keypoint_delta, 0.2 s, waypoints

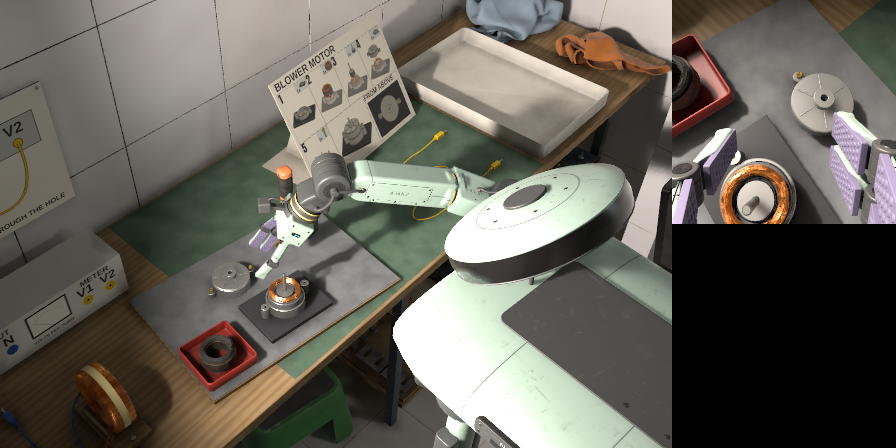R -147 1153 1089, -57 82 -5, -9 -1 100, 69. Base. Camera 2148, 0 70 72, 100 0 0

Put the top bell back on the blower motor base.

R470514517500498477496498523
